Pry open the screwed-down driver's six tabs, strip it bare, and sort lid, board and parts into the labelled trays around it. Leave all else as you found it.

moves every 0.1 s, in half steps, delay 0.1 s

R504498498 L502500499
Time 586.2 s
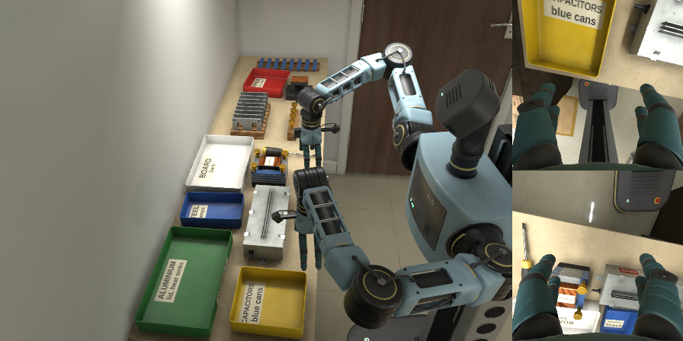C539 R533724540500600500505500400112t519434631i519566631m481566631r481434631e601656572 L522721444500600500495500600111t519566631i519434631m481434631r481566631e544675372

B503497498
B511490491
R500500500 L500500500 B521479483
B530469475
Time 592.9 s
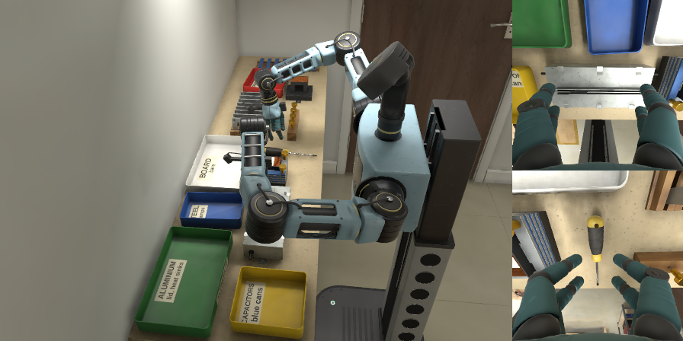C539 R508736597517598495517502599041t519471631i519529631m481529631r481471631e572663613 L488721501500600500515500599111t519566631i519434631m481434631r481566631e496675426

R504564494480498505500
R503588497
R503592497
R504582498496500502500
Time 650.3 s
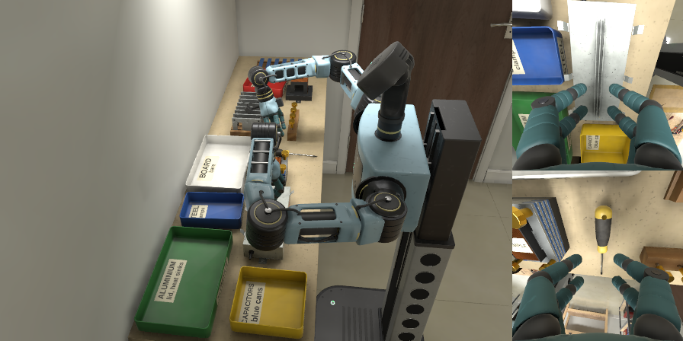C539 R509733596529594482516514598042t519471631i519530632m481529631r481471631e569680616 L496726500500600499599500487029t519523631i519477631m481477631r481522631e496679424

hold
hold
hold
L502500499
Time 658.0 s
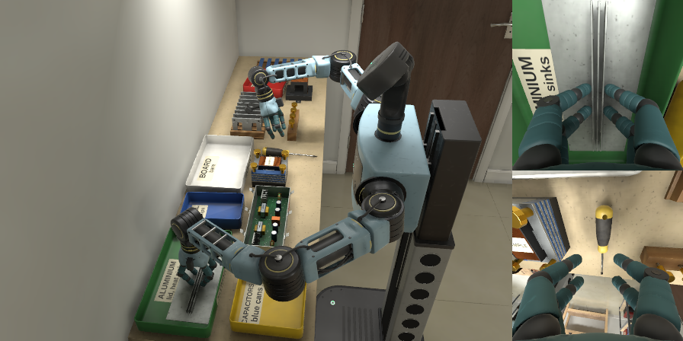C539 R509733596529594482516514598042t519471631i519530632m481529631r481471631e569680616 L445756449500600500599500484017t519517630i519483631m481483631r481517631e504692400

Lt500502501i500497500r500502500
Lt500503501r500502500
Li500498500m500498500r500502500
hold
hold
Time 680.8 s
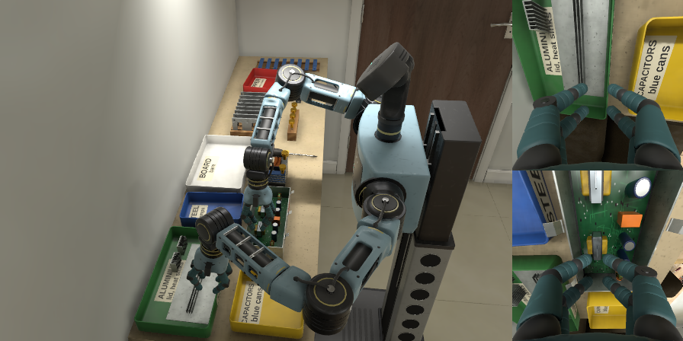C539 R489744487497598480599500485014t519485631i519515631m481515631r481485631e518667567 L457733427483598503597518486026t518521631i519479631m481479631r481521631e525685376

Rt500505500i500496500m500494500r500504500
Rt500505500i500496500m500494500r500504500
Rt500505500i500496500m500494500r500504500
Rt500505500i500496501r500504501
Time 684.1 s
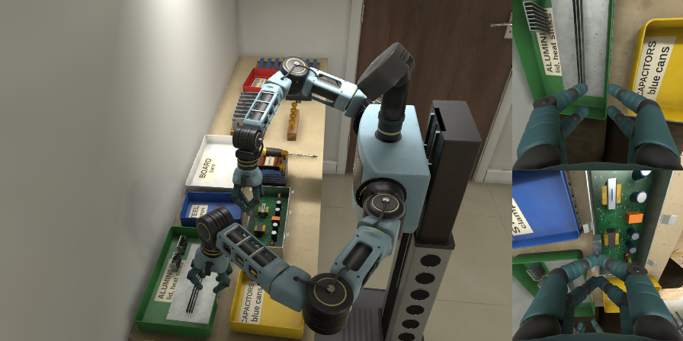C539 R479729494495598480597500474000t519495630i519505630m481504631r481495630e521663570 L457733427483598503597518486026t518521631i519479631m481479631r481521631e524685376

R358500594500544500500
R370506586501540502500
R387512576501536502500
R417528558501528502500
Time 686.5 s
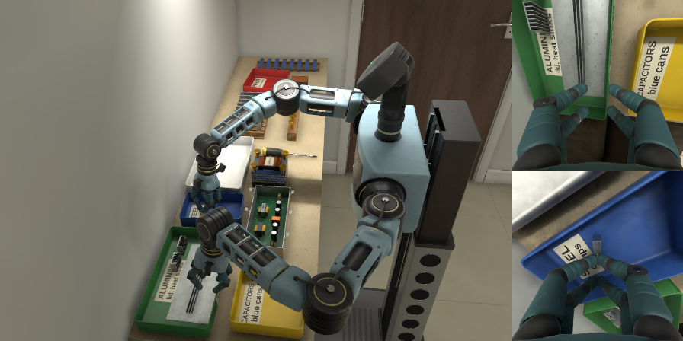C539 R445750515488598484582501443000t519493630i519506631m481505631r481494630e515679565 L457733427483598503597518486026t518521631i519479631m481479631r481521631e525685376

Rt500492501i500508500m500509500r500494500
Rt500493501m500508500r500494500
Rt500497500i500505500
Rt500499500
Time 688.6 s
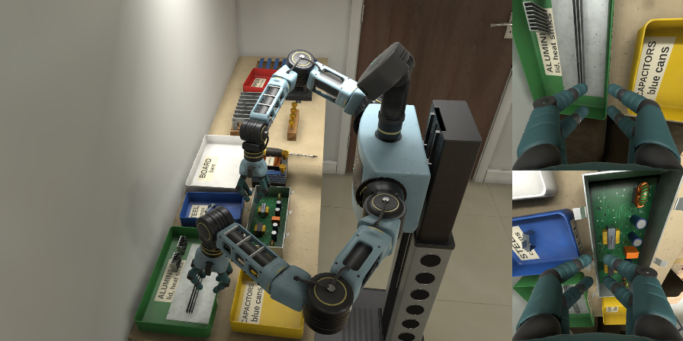C539 R487735509495598480598501480014t519485631i519515631m481515632r481486631e527664585 L457733427483598503597518486026t518521631i519479631m481479631r481521631e524685376

R522562499
R509554500
R505540502t500504500i500496500m500494499r500504500
R503522501
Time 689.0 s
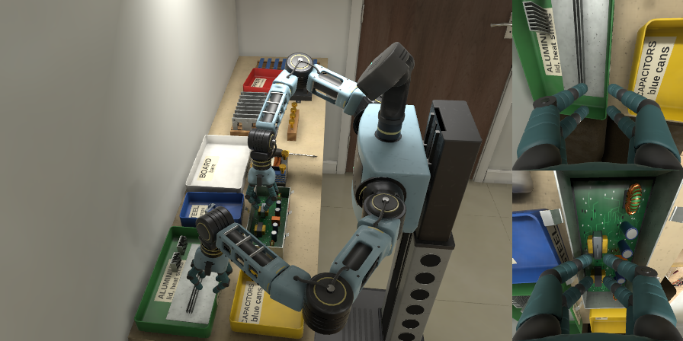C539 R492744508497598479599500484014t519485631i519515631m481515632r481486631e527667585 L457733427483598503597518486026t518521631i519479631m481479631r481521631e524685376

Rt500504500i500496500
Rt500504500i500496500m500495500r500504500
Rt500504500i500496500
Rt500504500i500496500m500496500r500504500
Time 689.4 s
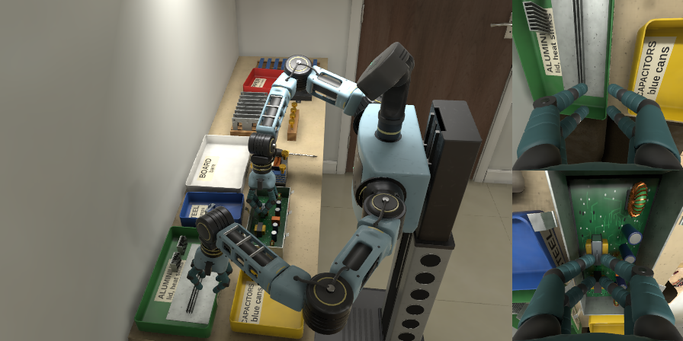C539 R492746508497598479599499484005t519490631i519511631m481509631r481490631e526669585 L457733427483598503597518486026t518521631i519479631m481479631r481521631e524685376

Rt500504500i500496500m500496500r500504500
Rt500499500i500496500r500504500
Rt500508496i500488494m500488494r500512494
Rt500524484i500466474m500465473r500534474
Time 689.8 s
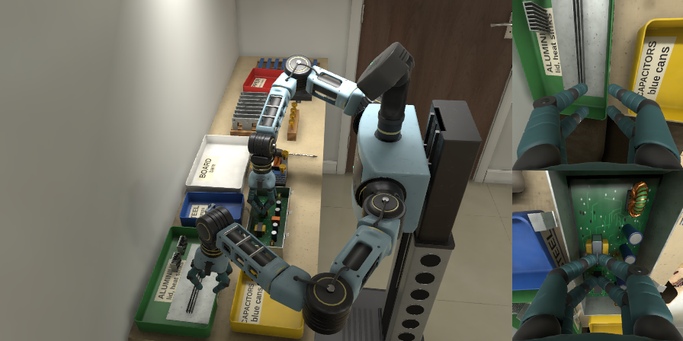C539 R492746508497598479599499485000t519492631i519507631m481506631r481493631e526669585 L457733427483598503597518486026t518521631i519479631m481479631r481521631e524685376

Rt500536470i500454450m500454448r500546450
Rt500537466i500454442m500453440r500546442
Rt500536468i500454443m500454441
Rr500545443
Rr500545444
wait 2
R503492501
R503486501
R503472501
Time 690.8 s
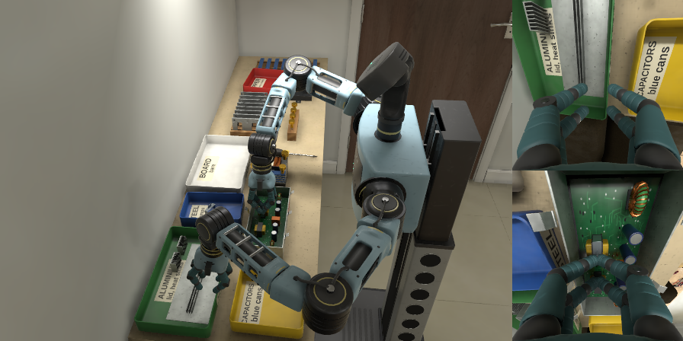C539 R492747508497598479599499485000t519495629i519505630m481504630r481496629e526669585 L457733427483598503597518486026t518521631i519479631m481479631r481521631e524685376

R503454503e507478501
R503430503e512468501
R499412503500498500500e516460501
R482414504500494500500e510470498
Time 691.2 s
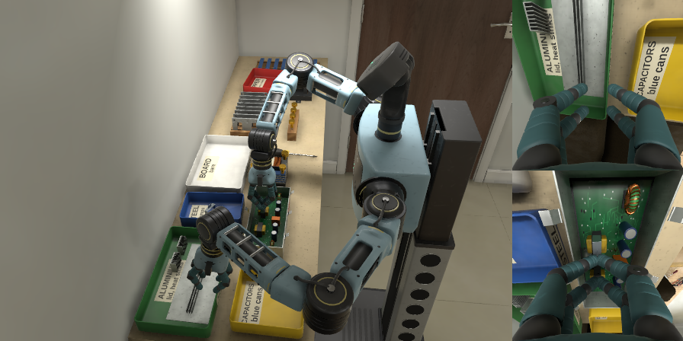C539 R492741508497598479599500485000t519495629i519505630m481504630r481496629e527666586 L457733427483598503597518486026t518521631i519479631m481479631r481521631e525684376

R461430507500486500500
R424456513502476499500
R392478519501466502500
R371496522501460502500
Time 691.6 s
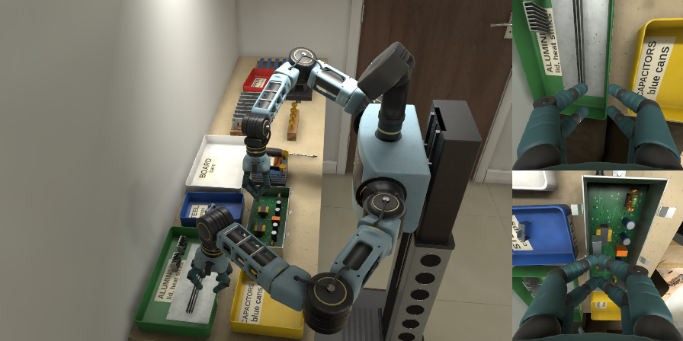C539 R487729509498598479600500490000t519495629i519505630m481504630r481496629e528662585 L457733427483598503597518486026t518521631i519479631m481479631r481521631e524684376

R370508523501458502500t500535469i500454442
R395526520501466502500
R423538515501474502500
R457536511
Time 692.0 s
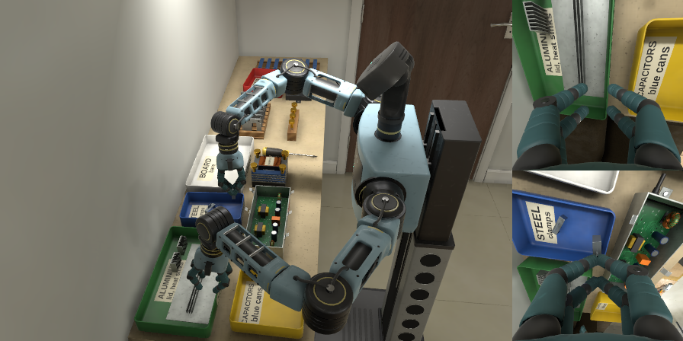C539 R467730512503598480599499511000t519495629i519505630m481504630r481496629e521668576 L457733427483598503597518486026t518521631i519479631m481479631r481521631e524684376

hold
hold
hold
hold
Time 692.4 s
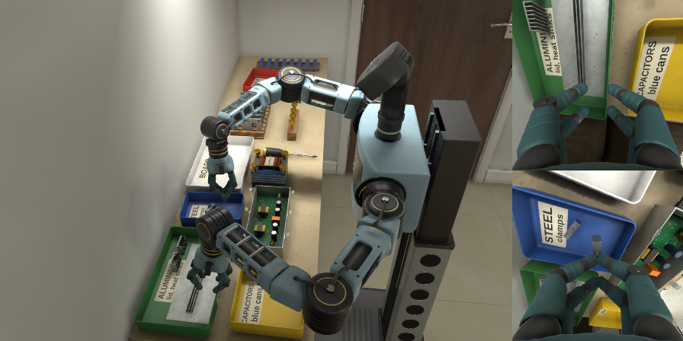C539 R462734514504598480598499518000t519495629i519505630m481504630r481496629e519672573 L457733427483598503597518486026t518521631i519479631m481479631r481521631e525684376

hold
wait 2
R502508499498502501500
R502520499498504501500
R502544499
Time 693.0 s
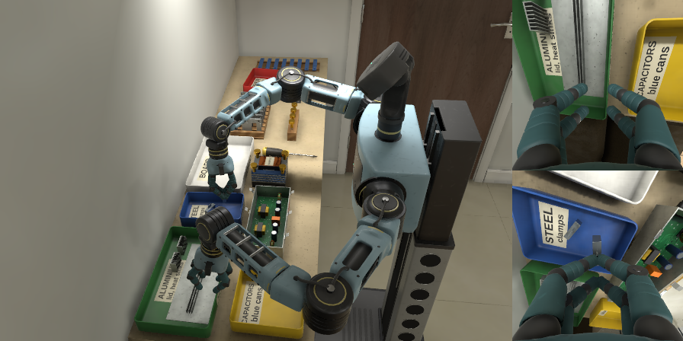C539 R462735513503598480598500517000t519495629i519505630m481504630r481496629e519672573 L457733427483598503597518486026t518521631i519479631m481479631r481521631e525684376

R503564501
R503572501
R503568503t500535470i500454441
R503552503
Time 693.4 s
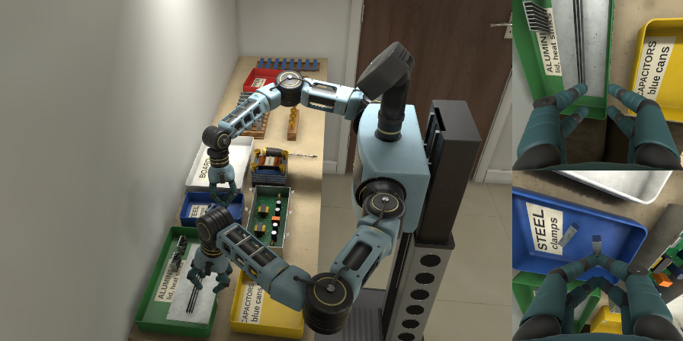C539 R462744513503598479599500516000t519495629i519505630m481504630r481496629e518676573 L457733427483598503597518486026t518521631i519479631m481479631r481521631e524684376

R503534501t500528479i500459459m500459459r500540461
R503520501t500511495i500482490m500482490r500517491
Rt500499500i500501500m500501500r500499500
Rt500497500i500503500m500503500r500497500
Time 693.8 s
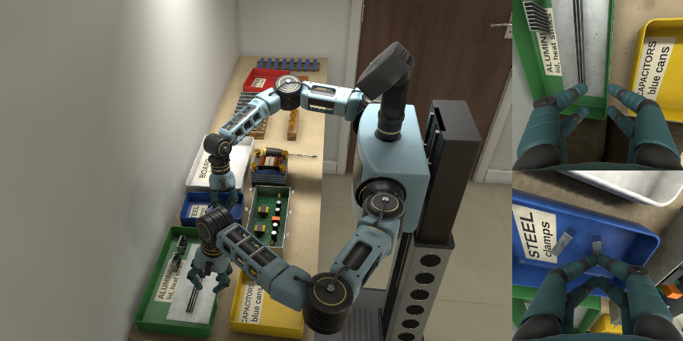C539 R462750513503598479599500516000t519494629i519506630m481505630r481495630e518679573 L457733427483598503597518486026t518521631i519479631m481479631r481521631e525684376

Rt500496500i500505500m500505500r500496500
Rt500493500i500507500m500507500r500494500
Rt500493501i500507500m500507500r500494500
Rt500496501i500504500r500495500
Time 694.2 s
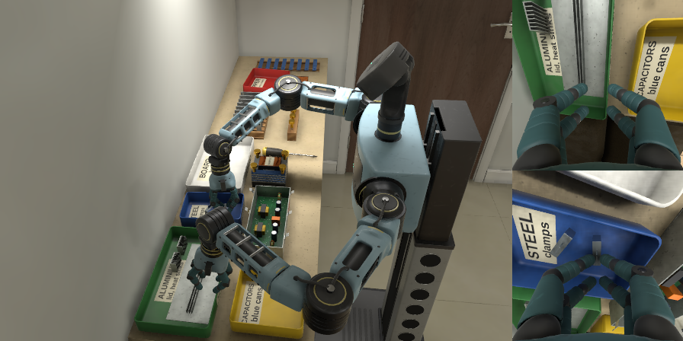C539 R462750513503598479599500516008t519488630i519512630m481511631r481489630e518679573 L457733427483598503597518486026t518521631i519479631m481479631r481521631e525684376

Rt500499501r500497501
Ri500501501
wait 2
R503478501
R503454501t500493500i500506500m500507500r500494500
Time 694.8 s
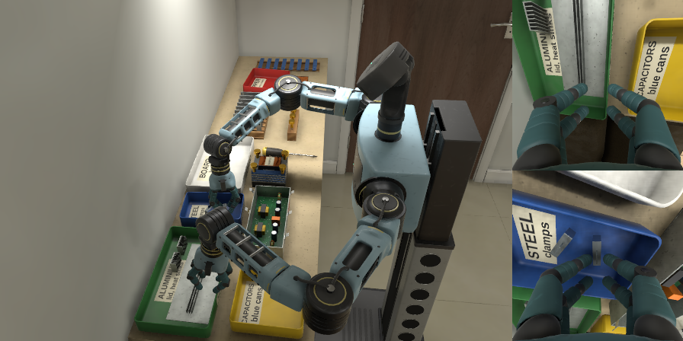C539 R462750513503598479599500516014t519485631i519515631m481515631r481485631e518679573 L457733427483598503597518486026t518521631i519479631m481479631r481521631e525684376

R507424501498496501500t500484500i500516500m500516500r500484500
R514406502496488500500t500485500
R531418501490470498500
R552442503484446494500m500505500
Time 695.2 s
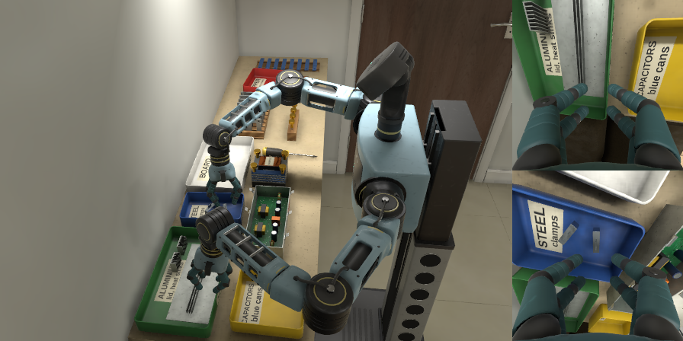C539 R463739513503598478598501519042t519471631i519529632m481528631r481472631e519675574 L457733427483598503597518486026t518521631i519479631m481479631r481521631e525684376

R580470501476416487500e510510526
R602486501470390478500
R616494499469372470500
R623500499469366466500
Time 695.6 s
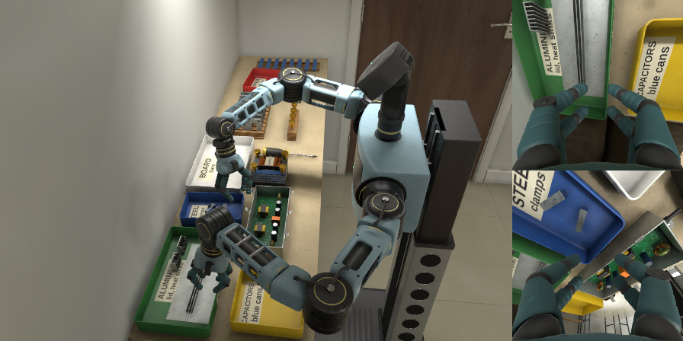C539 R475734513521594473581499559046t519469631i519531631m481531631r481469631e521675578 L457733427483598503597518486026t518521631i519479631m481479631r481521631e524684376

R613502496475378465500
R595508496483398468500
R569532497491426476500
R544556500495452485500
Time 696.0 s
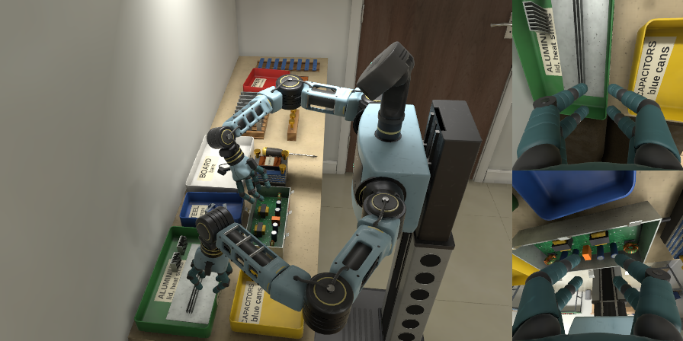C539 R492734512550585484531500595046t519469631i519531631m481531631r481469631e519680575 L457733427483598503597518486026t518521631i519479631m481479631r481521631e524684376

R524574500
R513578500
R507564501499496498500
R505546502t500506500i500494500m500494500r500506500
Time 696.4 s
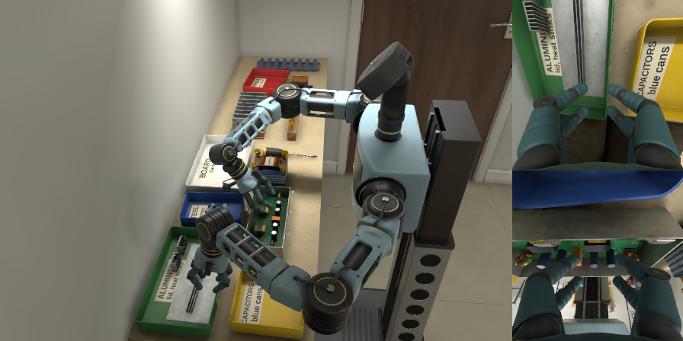C539 R496745512557582491516500599046t519469631i519531631m481531631r481469631e517686572 L457733427483598503597518486026t518521631i519479631m481479631r481521631e524684376

R503526501t500512500i500488500m500488500r500512500
Rt500512500i500487500m500488500r500512500
Rt500503499i500494498m500495499r500506498
Rt500519492i500468485m500473487r500528487
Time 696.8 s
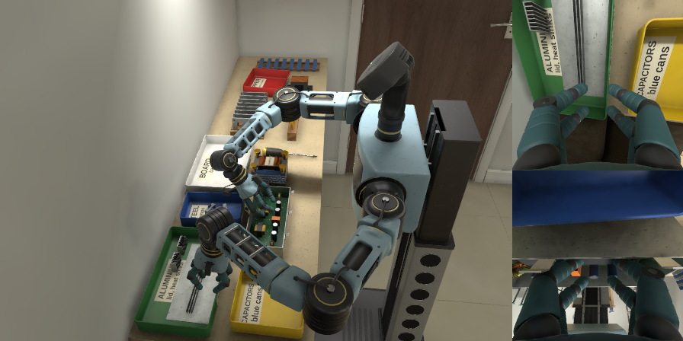C539 R496749512557582491515500599034t518476632i519526632m481521631r481480631e517689571 L457733427483598503597518486026t518521631i519479631m481479631r481521631e524684376

Rt500535480i500449463m500455467r500545466
Rt500541472i500444449m500454456r500545456
Rt500541473i500445450m500465466r500534466
R502500504t500543472i500443447m500463464r500536465
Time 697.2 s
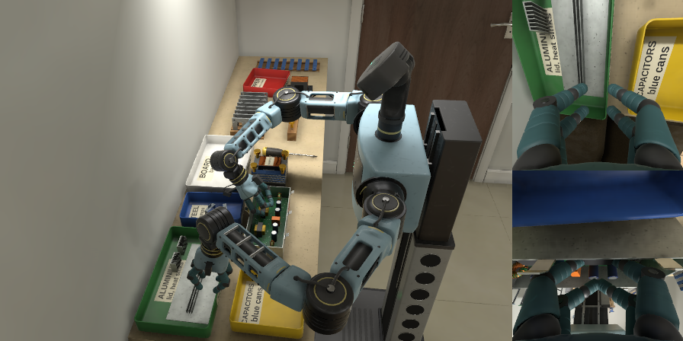C539 R496749512557582491515500599030t518477630i519524631m481505624r481496624e517689571 L457733427483598503597518486026t518521631i519479631m481479631r481521631e524684376

hold
Ri500443446r500536464
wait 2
R502494504 L511498510497494499500t501510500i500490500m500490501r500510500
R502488504 L525498521493484499500
R502478504 L548498542487466495500t500508500
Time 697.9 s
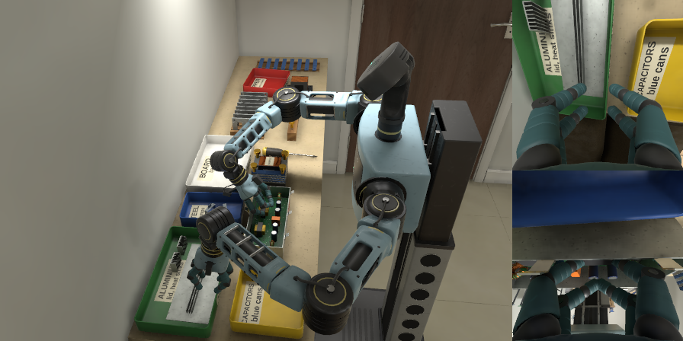C539 R496749512557582492515500599030t518478629i519524631m481505624r481496624e517689571 L457733427483599502598517487035t519526631i519475632m481475631r481525631e524684376

R503464501 L569498563480448494500m500496500
R503436501e500466504 L591498592473426488500
R503410503e502454504 L604498615468408484500e404490593
R505390511500504500500e507446515 L605498637465396477500e388470629
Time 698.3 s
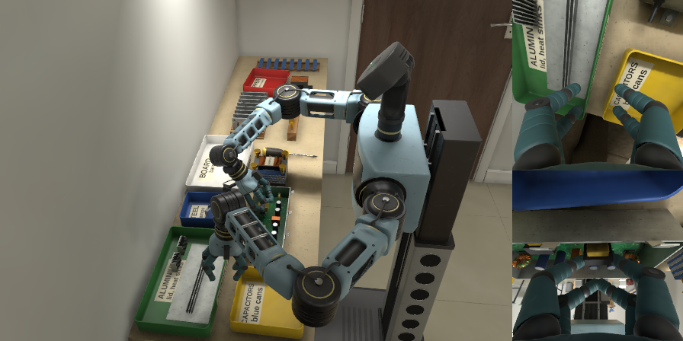C539 R496743512557582491515500599030t518478629i519524631m481505624r481496624e517687571 L468733437489599487598513513046t518531631i519469631m481469632r481531631e519684380

R513386523500508500500 L602498649465388472500e392448653
R524406546500518500500 L589498659466386465500e408434668
R536436574500528500500 L578498664472384462500e428452668
R551464606499540498500 L561496666480388461500e448478654
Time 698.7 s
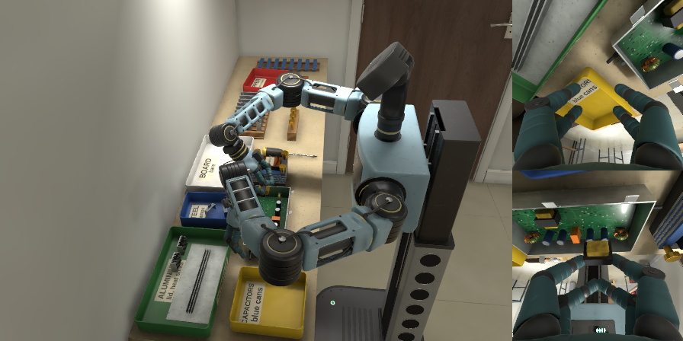C539 R497727516556582488521500598030t518478629i519524631m481505624r481496624e519679576 L483733459517594471577506564046t518531631i519469631m481469631r481531631e503678400

R564482634499552498500 L546498662486394460500
R575492653499560498500 L531502644493408466500
R582498665499564498500 L521512618497426470500
R587498669501566497500 L513538582502448479500
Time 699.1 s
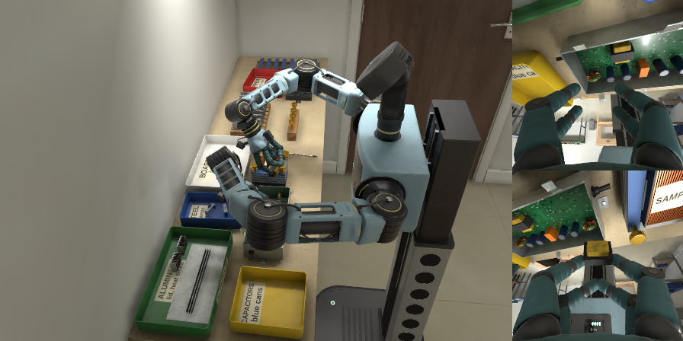C539 R506724536550582473546501589030t518478629i519524631m481505624r481496624e534677597 L491733483548586481533502594046t518531631i519469631m481469631r481531631e497677422

R587500669501566497500 L507566549503468488500
R586500667502566499500 L505580524
R583502660502564499500 L502578508
R575514644502558499500 L501560502
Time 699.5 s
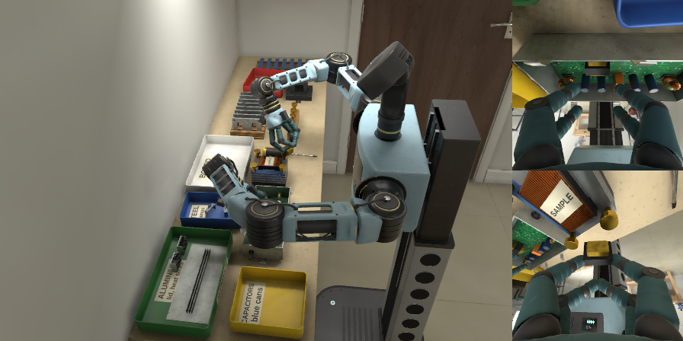C539 R519724562538582457574501567030t518478629i519524631m481505624r481496624e565681615 L493742492557582490516500599046t518531631i519469631m481469631r481531631e495683429

R566526624501550497500 L499542498t500494500i500506500m500506500r500494500
R549542592501536497500 L501524497t500488500i500513500m500513500r500488500
R536550563501524497500 Lt500487500i500513500m500513500r500487500
R521540536502514499500 Lt500497499i500508498m500506498r500494498
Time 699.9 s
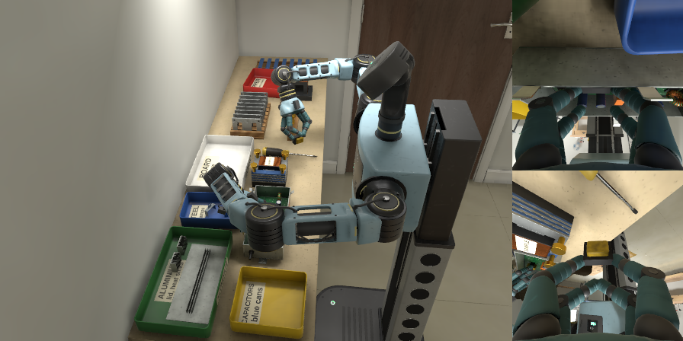C539 R528728580526581448589501545030t518478629i519524631m481505624r481496624e589685617 L493749492557582491515500599034t518524632i519473632m481477632r481524631e495687430

R511524519 Lt500481491i500534484m500528485r500472486
Lt500466479i500552462m500544465r500456466
Lt500460473i500557449m500545457r500455457
R502500499502500499500 Lm500534467r500465467
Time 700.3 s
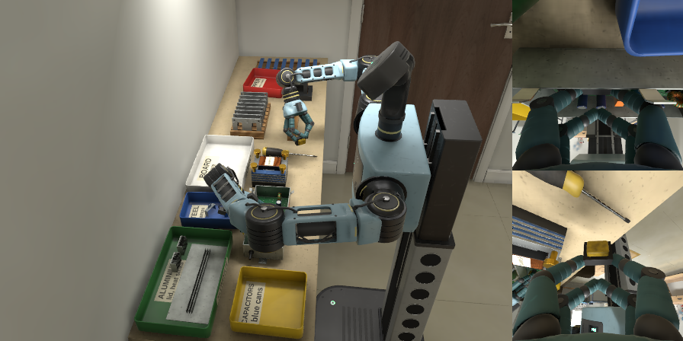C539 R530732583524582447591501541030t518478629i519524631m481505624r481496624e594685616 L493749492557582491515500599030t518522630i519475631m481496623r481505624e495687430

Lt501458472i500558446m500536465r500463464
Rt501542473i499443445m500463463
hold
hold
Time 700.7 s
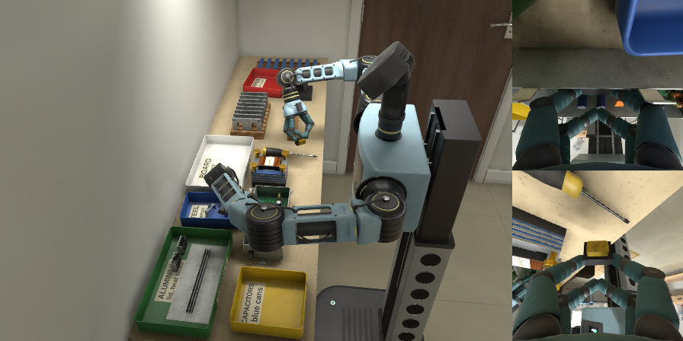C539 R530732583524582448591500541030t518478629i519524631m481505624r481496624e594685616 L493749492557582491516500599030t519521630i519475631m481496624r481505624e495687430

hold
hold
R498500496
R497500495
hold
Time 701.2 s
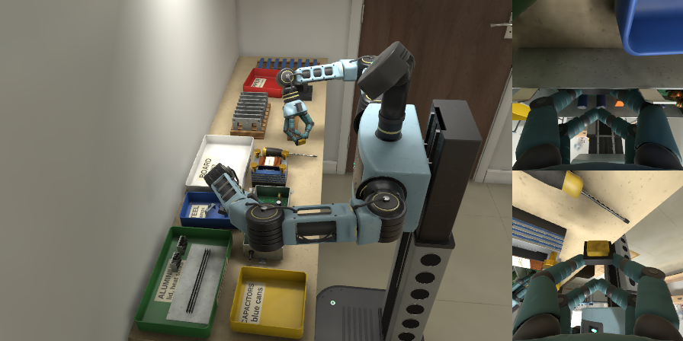C539 R530732583524582448591500542030t519478629i519524631m481505624r481496624e594685616 L493749492557582491516500599030t519521630i519475631m481496624r481505625e495688430

hold
hold
R502482499 L500494500
R502466499 L500488500
R502452499 L499480498
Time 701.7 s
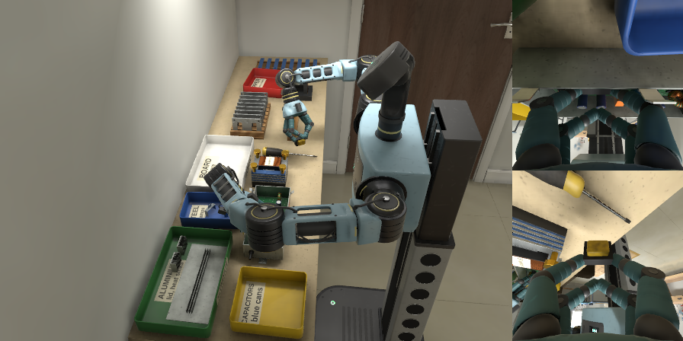C539 R530732583524582448591500542030t519478629i519524631m481505624r481496624e593685617 L493749492557582491516500599030t519521630i519475631m481496624r481505625e495688430

R503450497 L499466498
R503462497 L499440498
L502416499
L501394497
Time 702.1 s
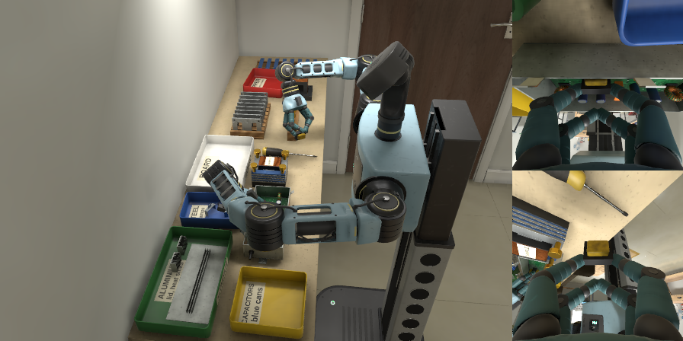C539 R530725583524582448591500541030t519478629i519524631m481505624r481496624e593685616 L492745492557582491516500599030t520521629i519475631m481496624r481505625e495686429

L501384497e505442496
L503396497e503452501
L504416498t499458473i500558445m500536463r500463463e503462503
L504446498e503476503
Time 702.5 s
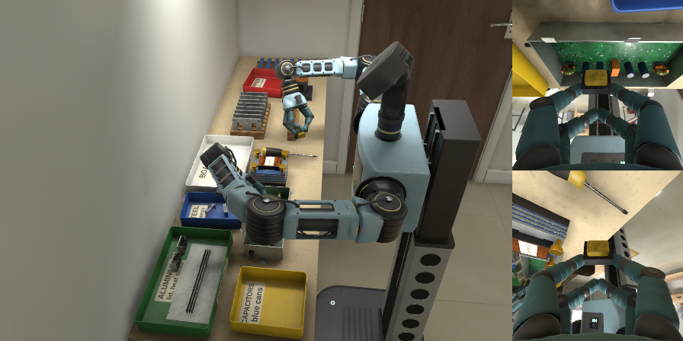C539 R530724583524582448591500541030t519478629i519524631m481505624r481496624e593685617 L492729492556582492515500599030t520521629i519475631m481496624r481505625e496678428

hold
hold
hold
hold
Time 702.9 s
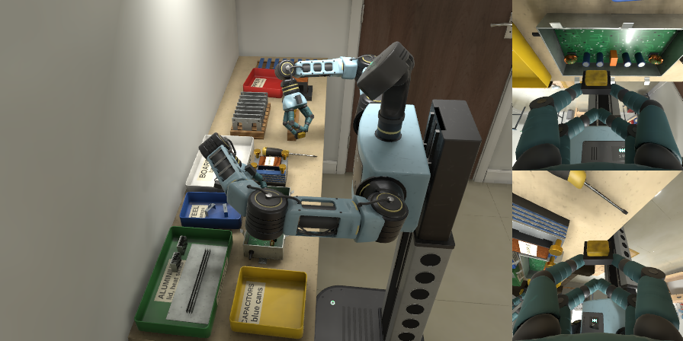C539 R530724583524582448591500541030t519478629i519524631m481505624r481496624e593685617 L492722492557582492515500599030t519521629i519475631m481496624r481505625e496675428

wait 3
L502500495
L501500493
hold
hold
L501500497
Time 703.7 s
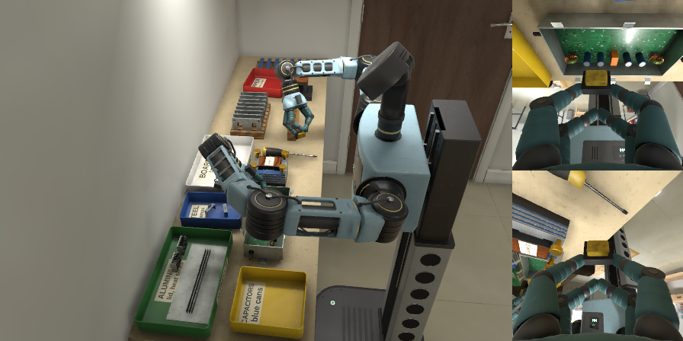C539 R530724583524582448591500541030t519478629i519524631m481505624r481496624e593685617 L492722491557582491515500599030t519521629i519475631m481496624r481505625e496675428

hold
hold
B500499500
B501495498
Rt500542474i499443444 B503489496
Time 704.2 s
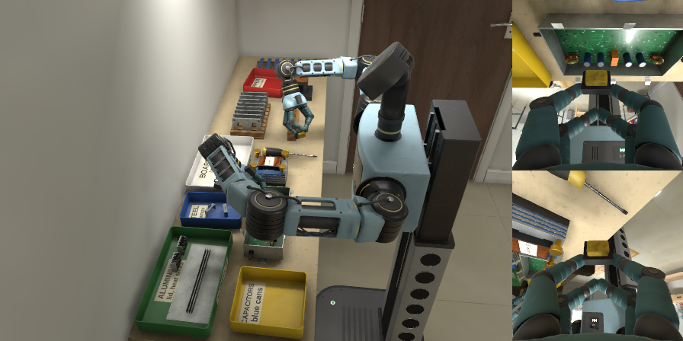C539 R530724583524582448591500541030t519478629i519524631m481505624r481496624e593685617 L492723492557582491515500599030t519521629i519475631m481496624r481505625e496675428

B504482494
R502500504 B506476493
Li501558444 B507469491
B508464488
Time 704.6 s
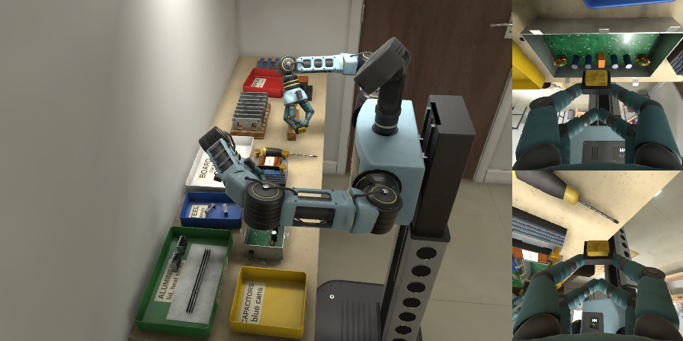C539 R531724593523582447592500540030t519478629i519524631m481505624r481496624e594685624 L492723502557582490517500599030t519521629i519475631m481496624r481505625e495675437

B509459486
B510454485
B512449484
B512445483
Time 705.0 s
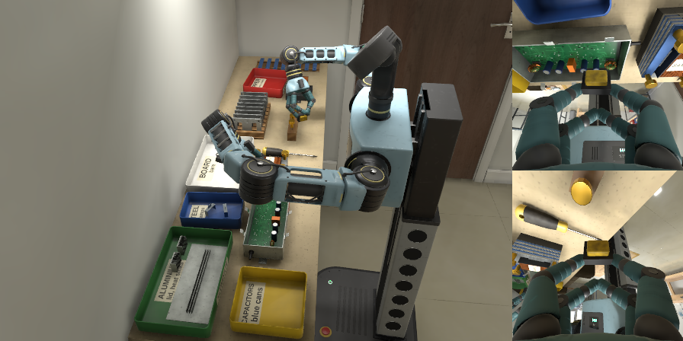C539 R534724614521582446593500536030t519478629i519524631m481505624r481496624e599685641 L491723524556582488521500598030t519521629i519475631m481496624r481505625e492675458

B513442482
B513439480
B514436479
B514434479
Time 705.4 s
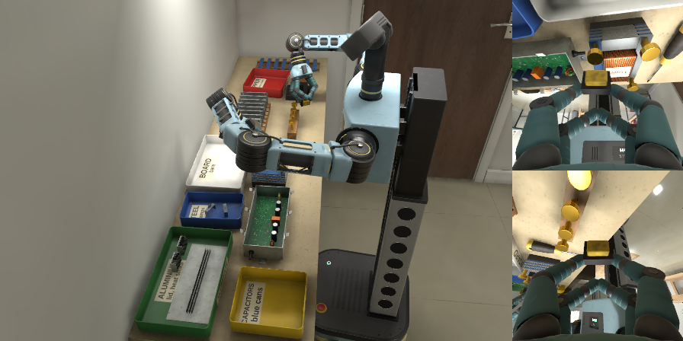C539 R540724643518582445595500531030t519478629i519524631m481505624r481496624e606685665 L492723556555582485527500596030t519521629i519475631m481496624r481505625e489675488

B515433479
B515433478
B515433478
B515433479
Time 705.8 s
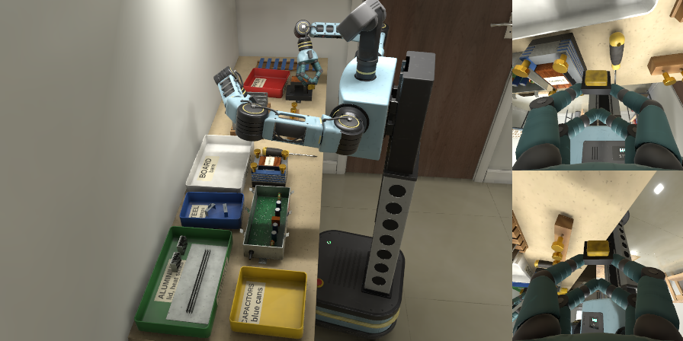C539 R549724675514582444597500524030t519478629i519524631m481505624r481496624e615685693 L495723592554582481533500594030t519521629i519475631m481496624r481505625e488675524

B514434480
B514436480
B513439480
Lt500459474i501557443 B513442481
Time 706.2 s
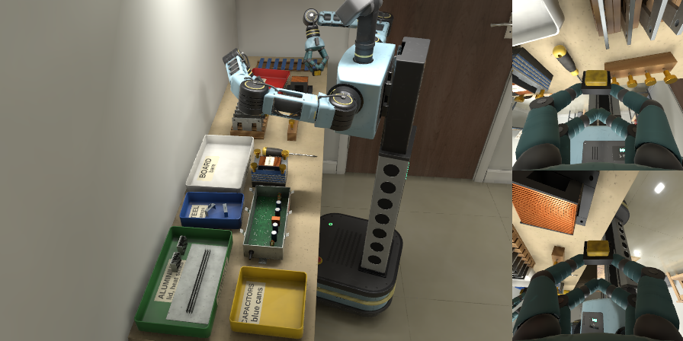C539 R559724706511582443598500519030t519478629i519524631m481505624r481496624e627685720 L500723626553582478539500592030t519521630i519475631m481496624r481505625e489675559

B512446483
B511450484
B510455485
B509460487
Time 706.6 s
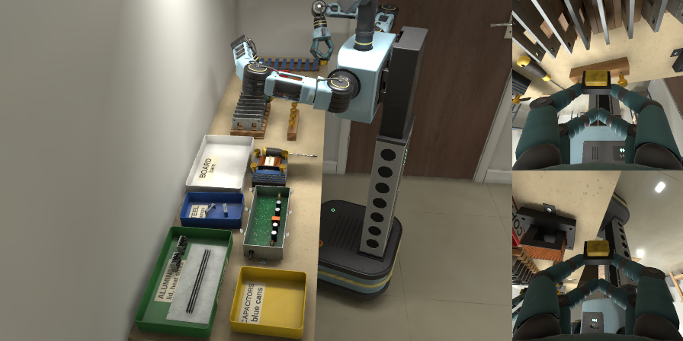C539 R569724730508582443599500513030t519478629i519524631m481505624r481496624e638685741 L506723653552582475543500590030t519521630i519475631m481496624r481505625e491675588

B508465489
B507471491
B505477493
B504483495
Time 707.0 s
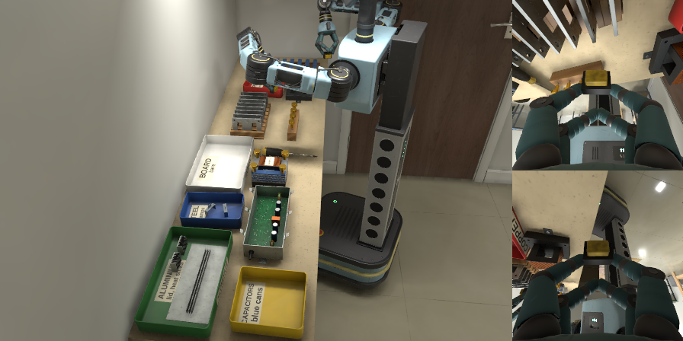C539 R575724745506582443599500510030t519478629i519524631m481505624r481496624e645685755 L511723670551582474546500589030t519521630i519475631m481496624r481505625e494675607

B503489496
hold
hold
hold
